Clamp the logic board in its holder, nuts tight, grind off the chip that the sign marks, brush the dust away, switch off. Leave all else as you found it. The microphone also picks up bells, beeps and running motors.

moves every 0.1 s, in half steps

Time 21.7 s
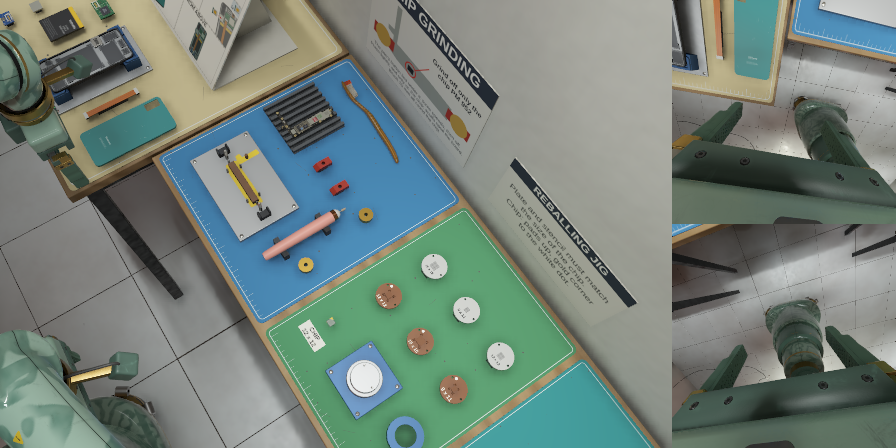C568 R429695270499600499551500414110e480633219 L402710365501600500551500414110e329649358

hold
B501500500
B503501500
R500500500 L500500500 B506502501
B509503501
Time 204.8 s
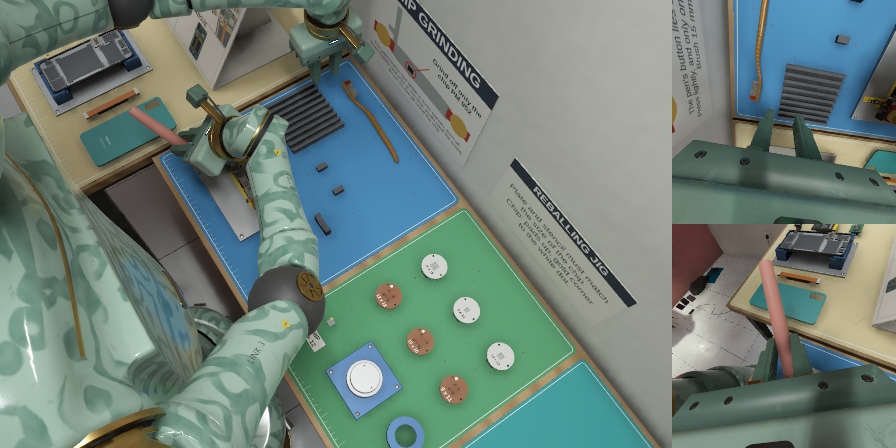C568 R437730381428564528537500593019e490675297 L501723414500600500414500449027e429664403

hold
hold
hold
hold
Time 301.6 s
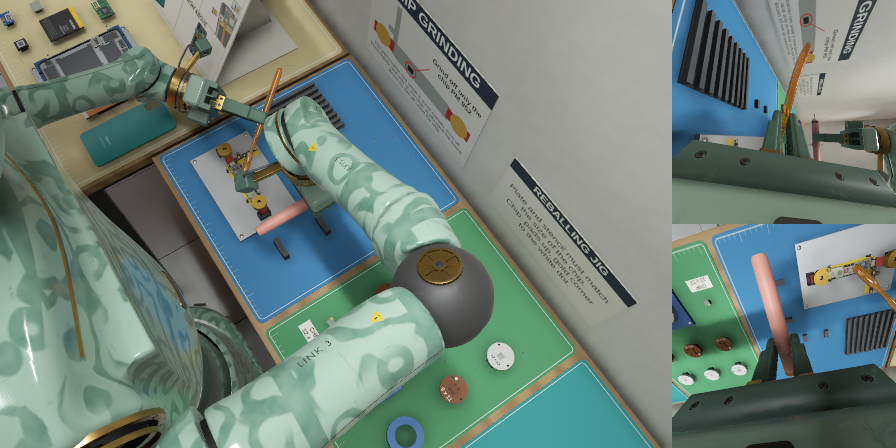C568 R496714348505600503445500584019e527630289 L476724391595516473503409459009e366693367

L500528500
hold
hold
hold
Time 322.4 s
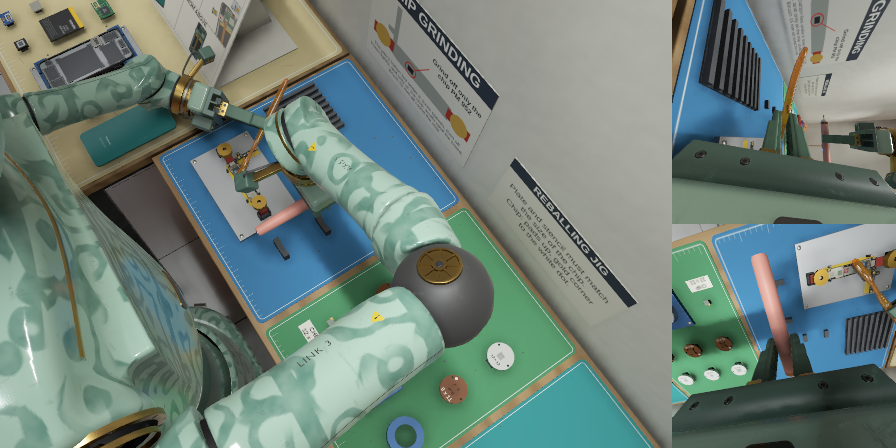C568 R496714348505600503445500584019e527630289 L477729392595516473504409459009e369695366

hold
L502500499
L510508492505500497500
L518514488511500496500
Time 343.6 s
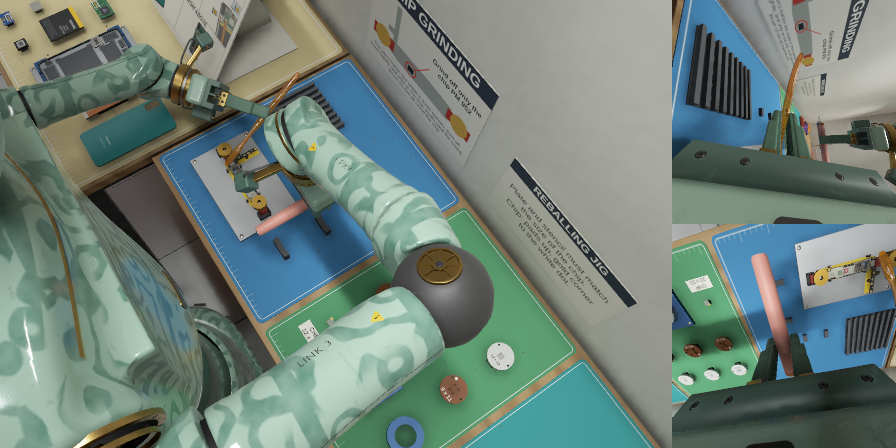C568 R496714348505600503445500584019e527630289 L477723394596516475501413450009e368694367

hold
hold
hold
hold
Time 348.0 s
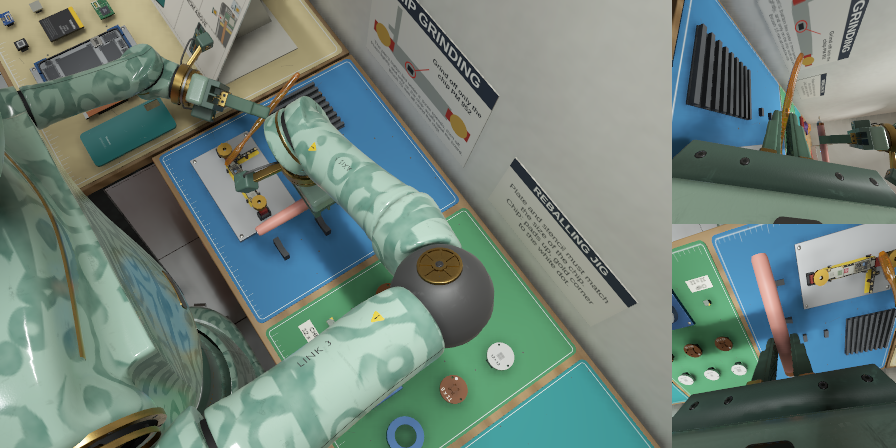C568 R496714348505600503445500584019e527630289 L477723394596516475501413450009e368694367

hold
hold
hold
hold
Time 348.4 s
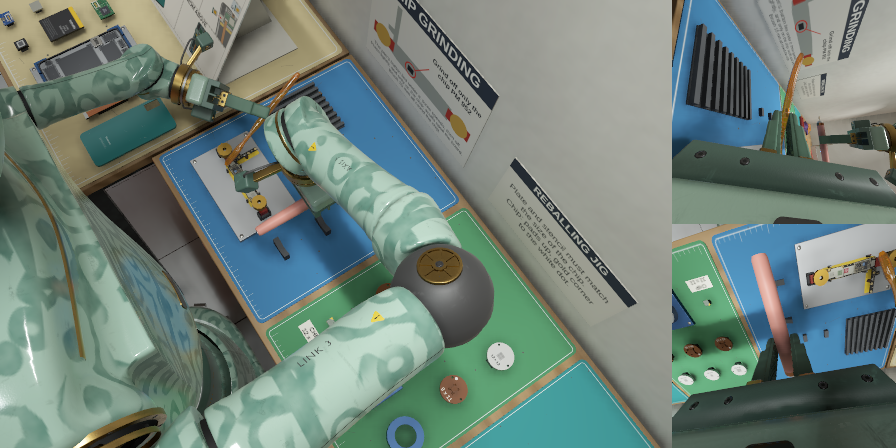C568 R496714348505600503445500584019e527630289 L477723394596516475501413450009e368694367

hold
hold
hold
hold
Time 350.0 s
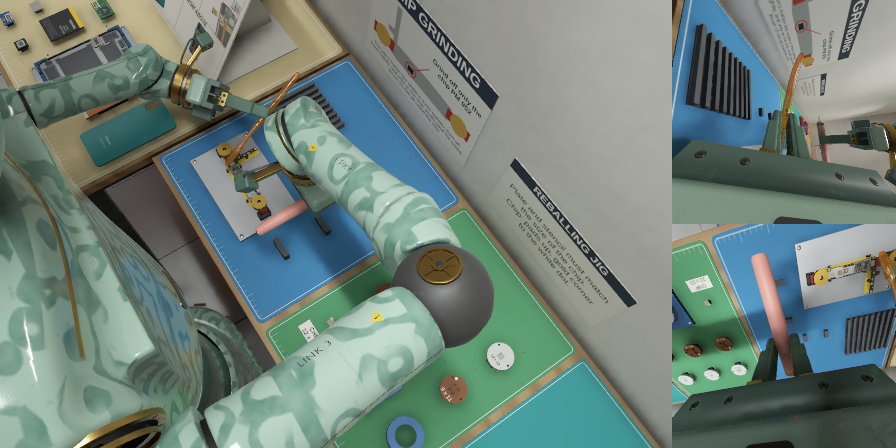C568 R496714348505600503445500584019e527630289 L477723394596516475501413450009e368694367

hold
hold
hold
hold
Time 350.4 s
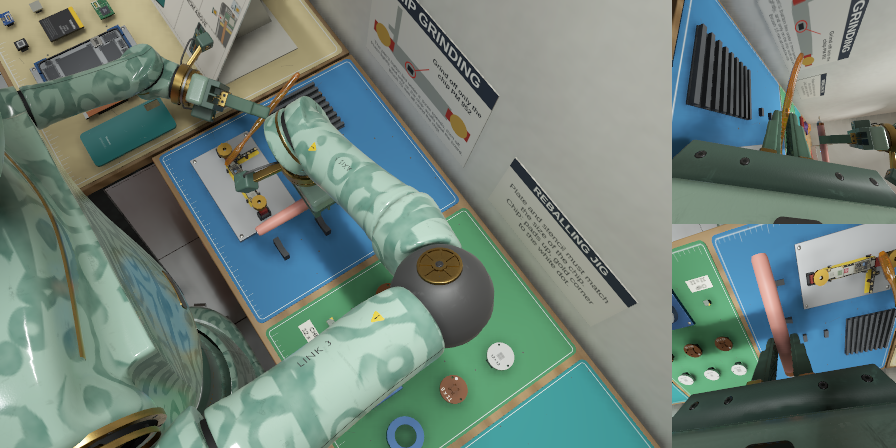C568 R496714348505600503445500584019e527630289 L477723394596516475501413450009e368694367

hold
hold
hold
hold
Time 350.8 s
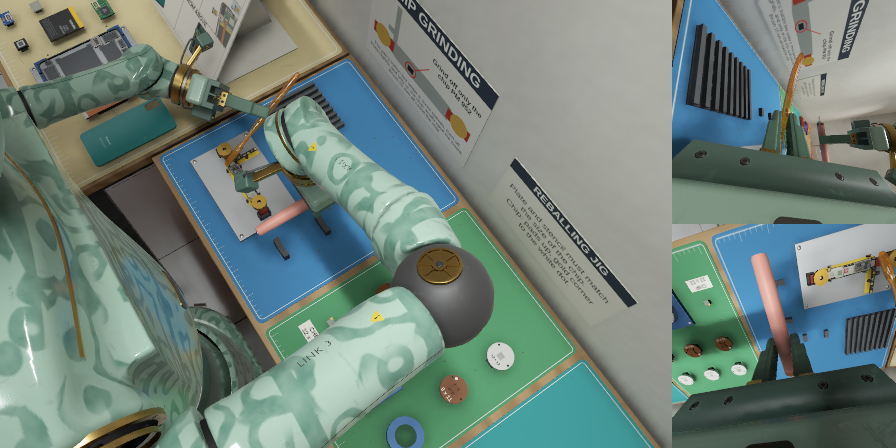C568 R496714348505600503445500584019e527630289 L477723394596516475501413450009e368694367

hold
hold
hold
hold
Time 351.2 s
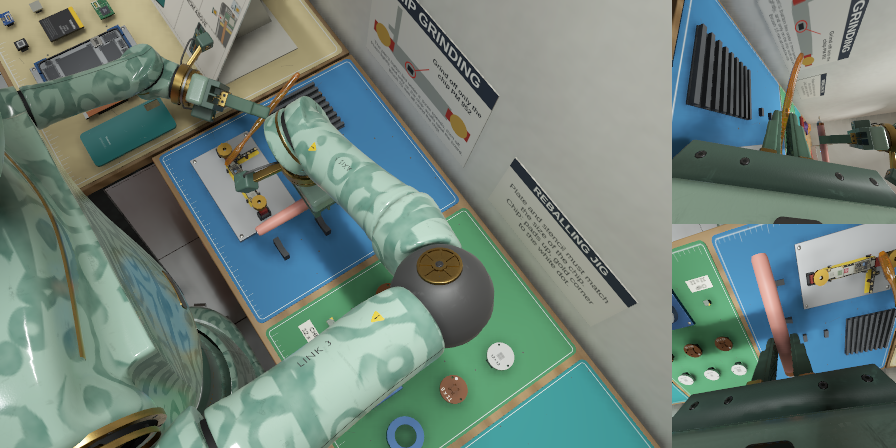C568 R496714348505600503445500584019e527630289 L477723394596516475501413450009e368694367

hold
hold
hold
hold
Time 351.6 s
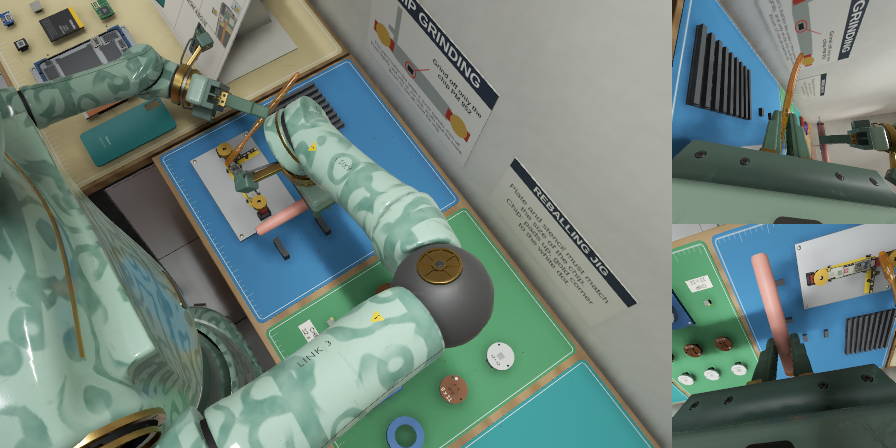C568 R496714348505600503445500584019e527630289 L477723394596516475501413450009e368694367

hold
hold
hold
hold
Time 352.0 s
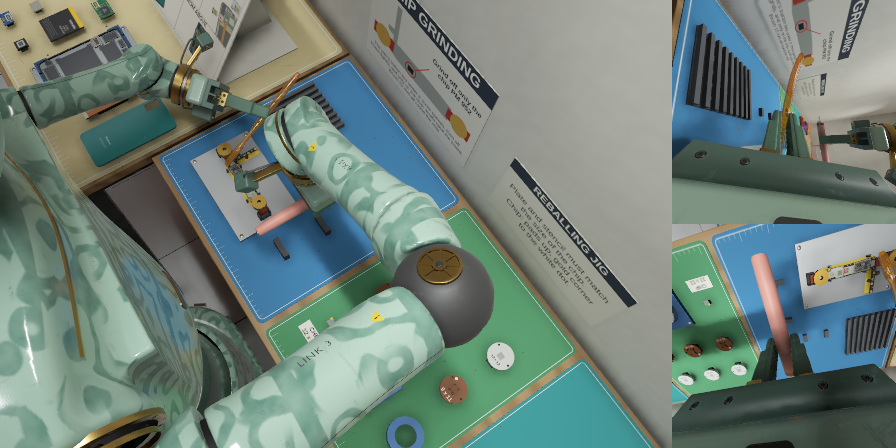C568 R496714348505600503445500584019e527630289 L477723394596516475501413450009e368694367

hold
hold
hold
hold
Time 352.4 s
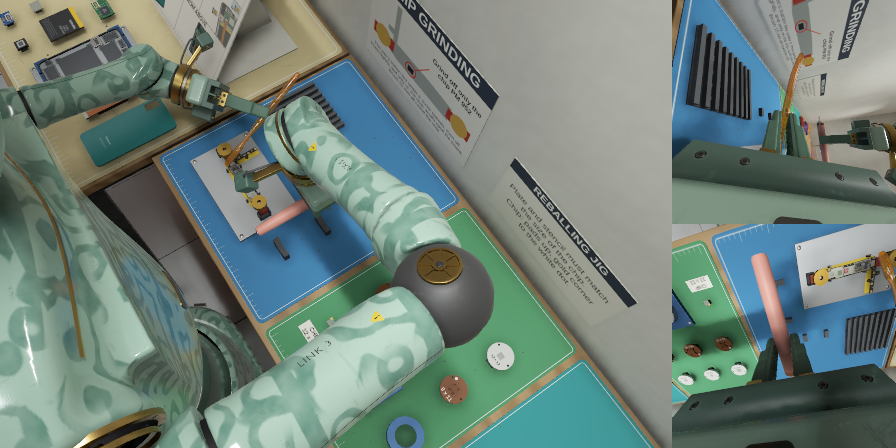C568 R496714348505600503445500584019e527630289 L477723394596516475501413450009e368694367

hold
hold
hold
hold
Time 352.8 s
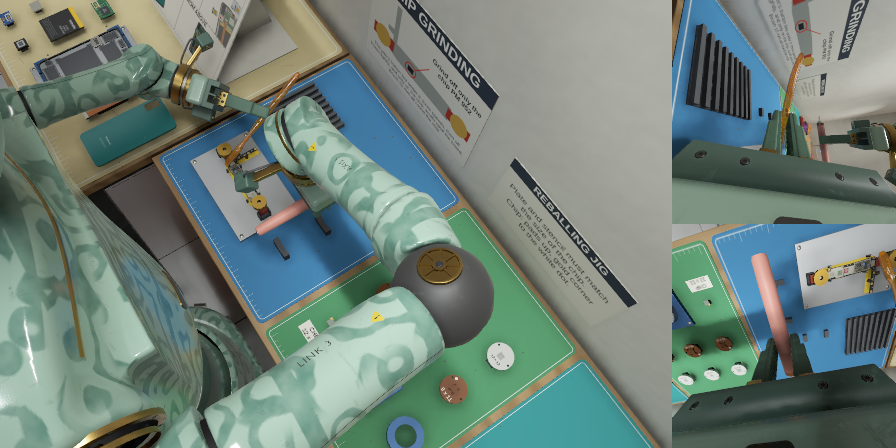C568 R496714348505600503445500584019e527630289 L477723394596516475501413450009e368694367

hold
hold
hold
hold
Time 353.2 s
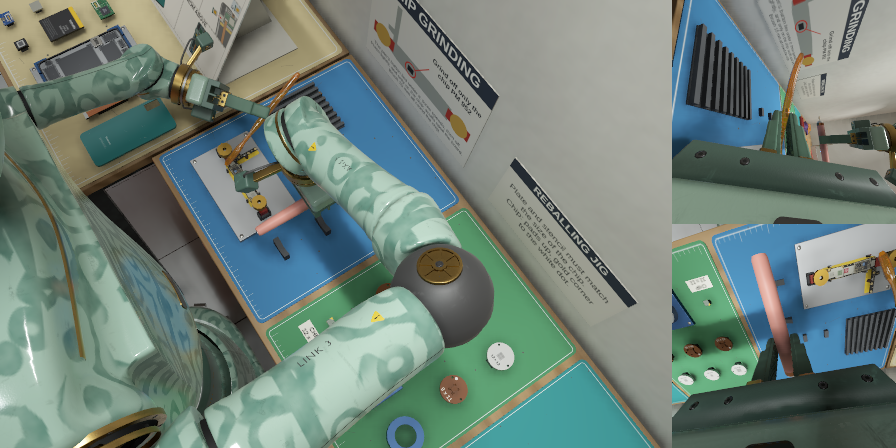C568 R496714348505600503445500584019e527630289 L477723394596516475501413450009e368694367

hold
hold
hold
hold
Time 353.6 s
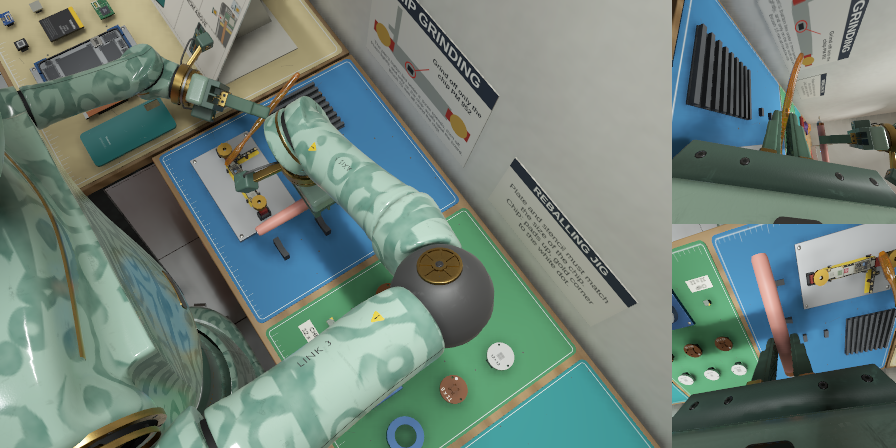C568 R496714348505600503445500584019e527630289 L477723394596516475501413450009e368694367

hold
hold
hold
hold
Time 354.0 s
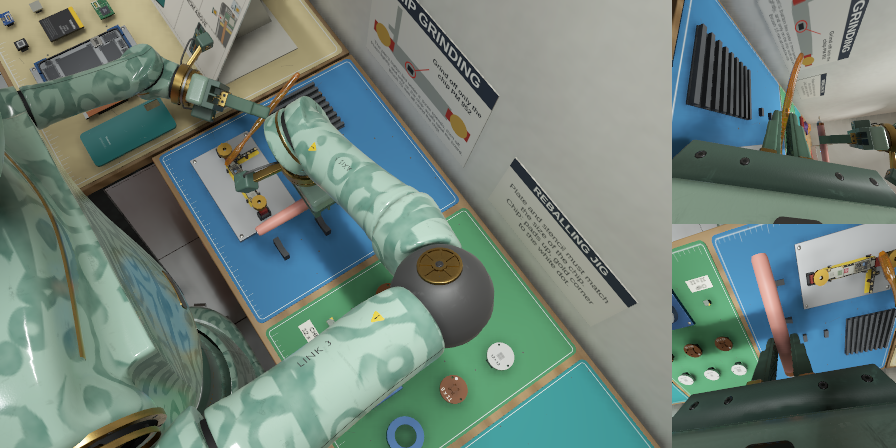C568 R496714348505600503445500584019e527630289 L477723394596516475501413450009e368694367

hold
hold
hold
hold
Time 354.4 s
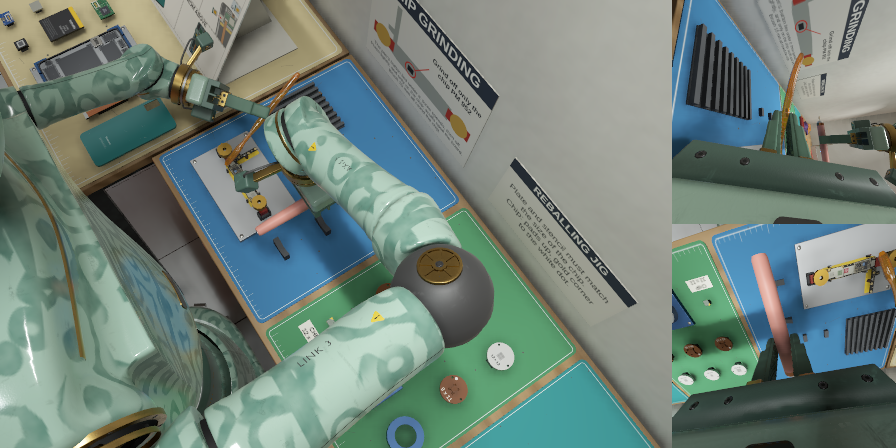C568 R496714348505600503445500584019e527630289 L477723394596516475501413450009e368694367

hold
hold
L500466500
L503438498505504502500
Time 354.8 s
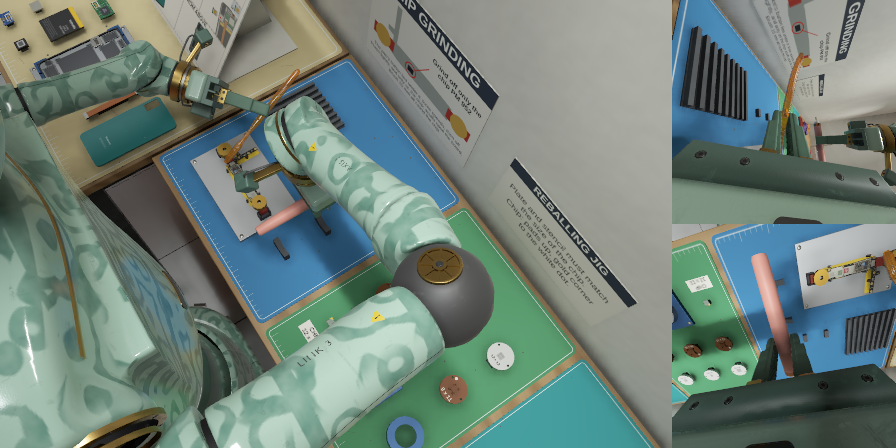C568 R496714348505600503445500584019e527630289 L478719394596516475501413450009e367693368

L517446493520520507500
L529476486532536512500
L536502487541544516500
L536516487545546519500
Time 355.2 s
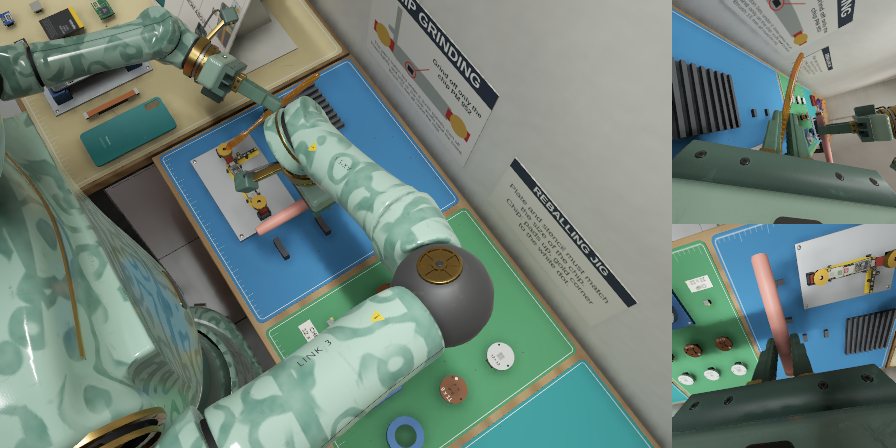C568 R496714348505600503445500584019e527630289 L484715391585532458493428431009e370688382

L534520488546546518500
L531520490546546518500
L532520491546546518500
L533520493546546518500
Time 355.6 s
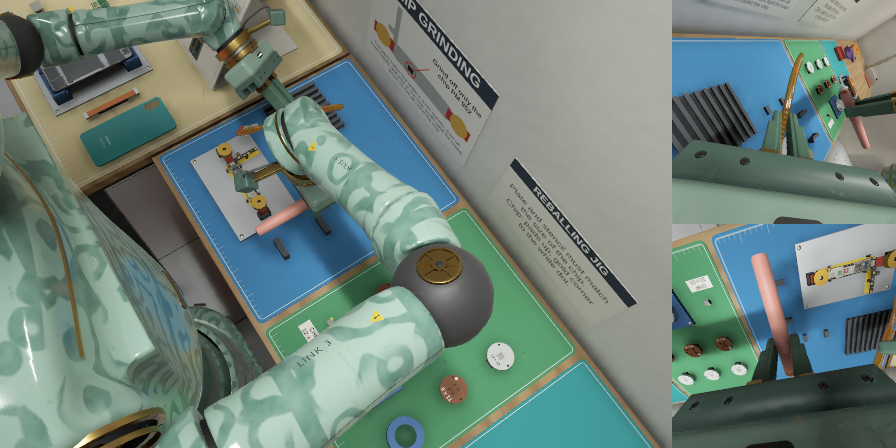C568 R496714348505600503445500584019e527630289 L491720389563558448474452416009e385683395

L537520498545546516500
L542520502545548512500
L549520510544550505500
L553520517544550501500
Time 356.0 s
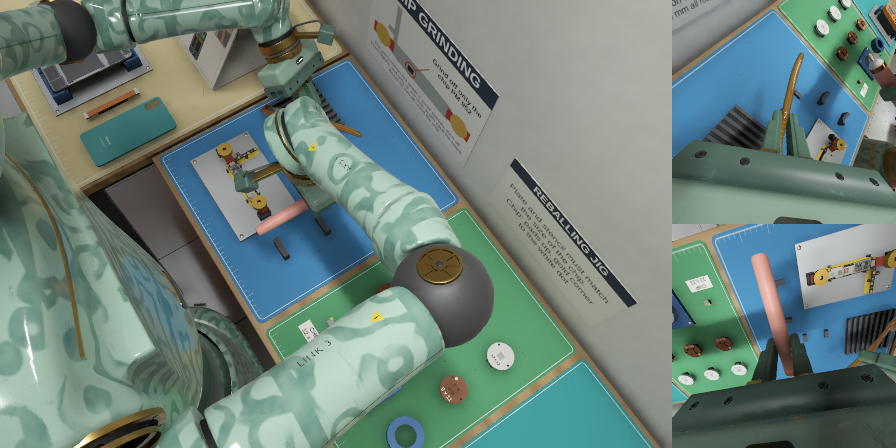C568 R496714348505600503445500584019e527630289 L500724390540578452447477419009e405680399

L558520523542550497500
L563520527542552493500
L565522530541552491500
L562528530536548491500
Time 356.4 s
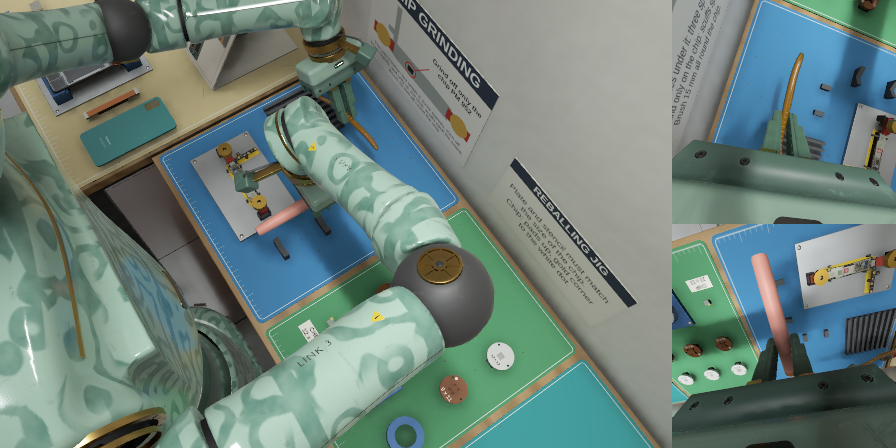C568 R496714348505600503445500584019e527630289 L513729396528589463419501441009e426675396

L550544525527536494500
L537558518516520496500
L523560512510508497500
L513550507
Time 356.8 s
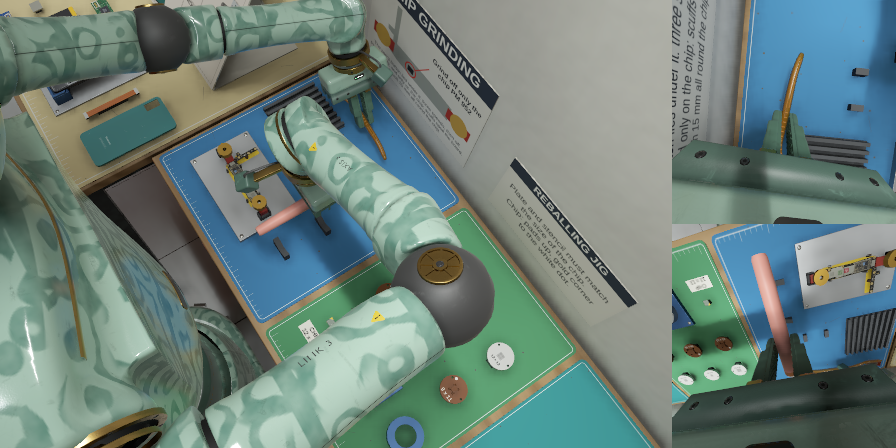C568 R496714348505600503445500584019e527630289 L521740400524592469411508454009e442670389

L505528502
L500510500499498498500
hold
hold
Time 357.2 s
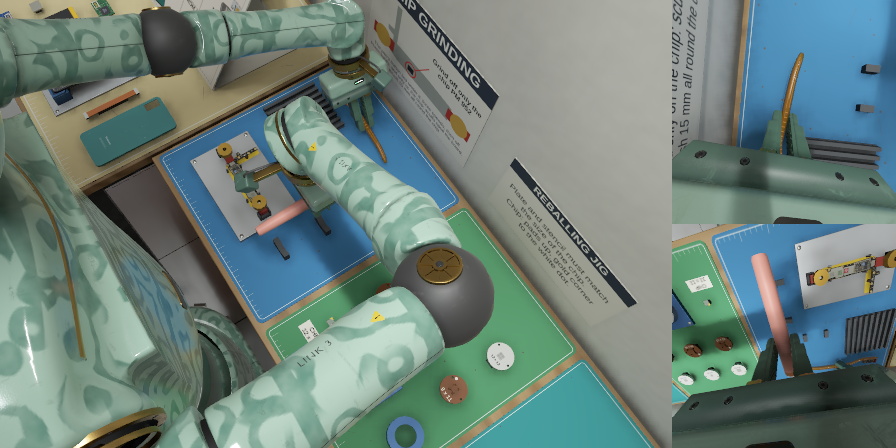C568 R496714348505600503445500584019e527630289 L521743400525592469412509453009e445669387

hold
hold
L500500500
L500502500
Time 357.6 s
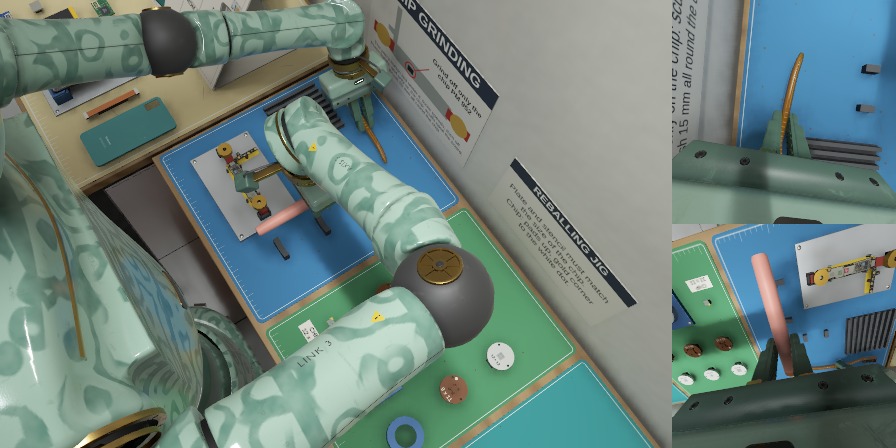C568 R496714348505600503445500584019e527630289 L521743400525592469412509453009e445669387

L502504499
L499506498
L499506498
L499506498
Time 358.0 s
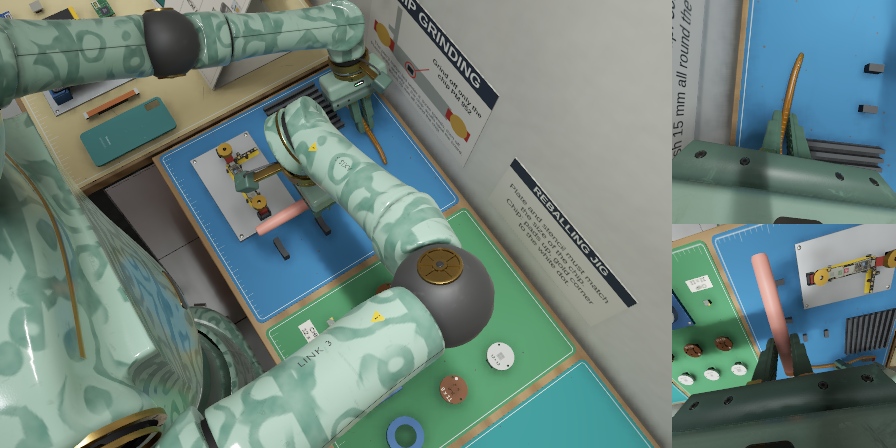C568 R496714348505600503445500584019e527630289 L521744400525592469412509453009e446669386

L500498500
hold
hold
hold
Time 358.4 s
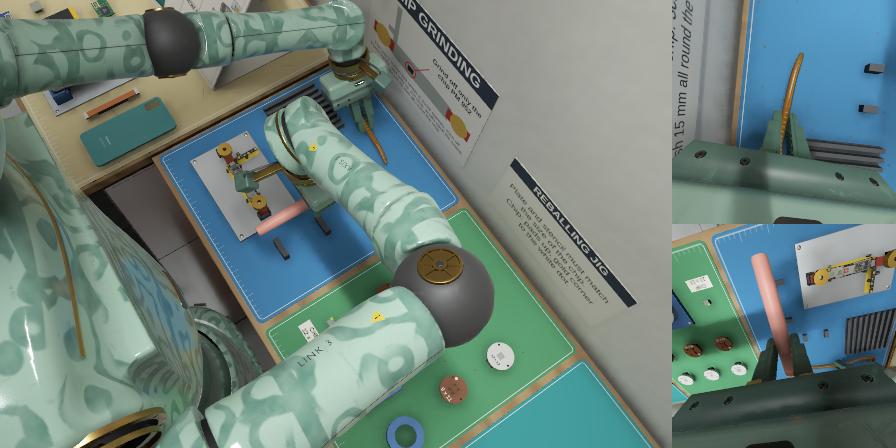C568 R496714348505600503445500584019e527630289 L521744400525592469412509453009e446669386

hold
hold
hold
hold
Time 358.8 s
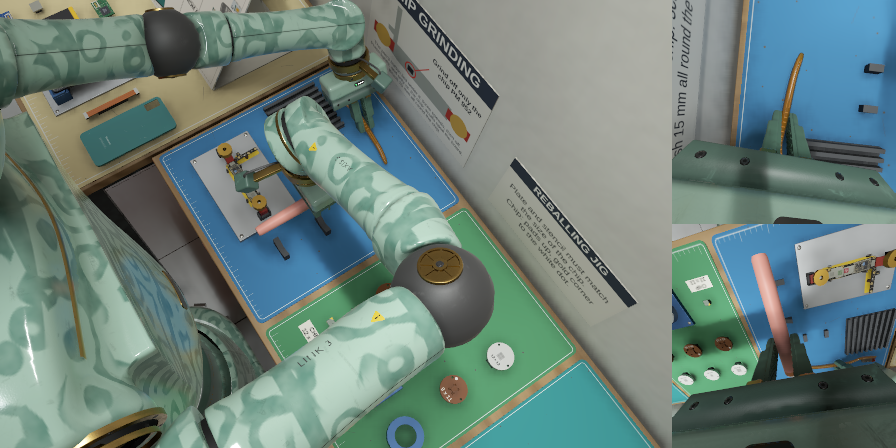C568 R496714348505600503445500584019e527630289 L521744400525592469412509453009e446669386

hold
L499500498500500500516
L497494499504500503500
L493470499517500514500
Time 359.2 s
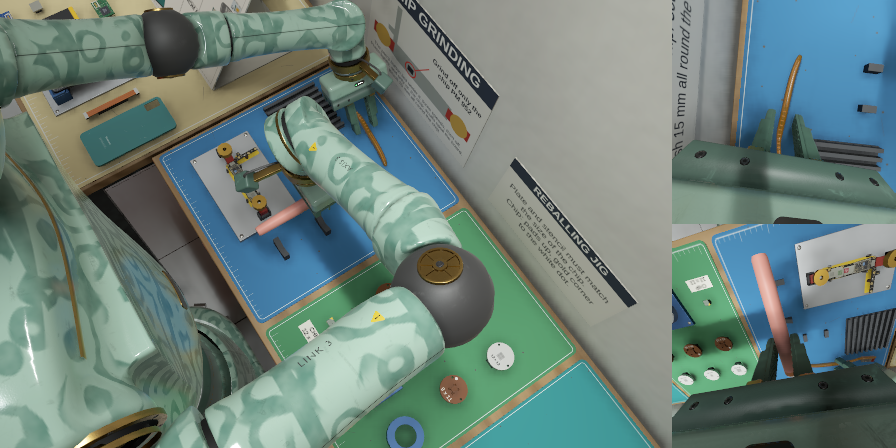C568 R496714348505600503445500584019e527630289 L521744400525592470412508453025e445669387

L484440500529496527500
L471418493534482536500
L462412485526466538500
L456432474504446528500
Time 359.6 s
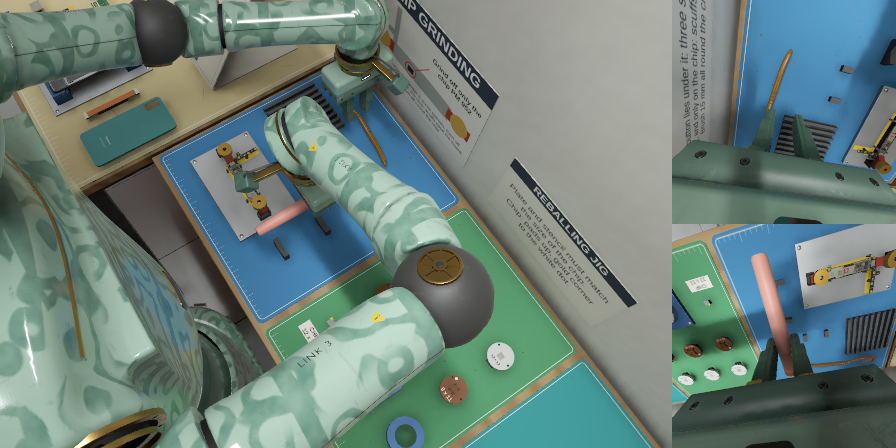C568 R496714348505600503445500584019e527630289 L515727398503600492420498440025e441669391

L456458465482430512500
L455474461468422504500
L456474458464420502500
L457474455462422501500
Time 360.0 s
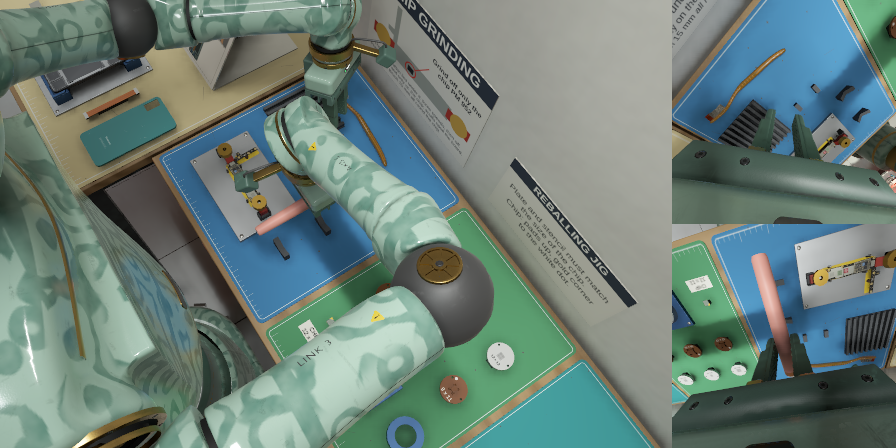C568 R496714348505600503445500584019e527630289 L506721390510596474464480409025e430672397

L458476453459426500504
L457478446447434500500
L457480439436446496500
L457482435425460493500
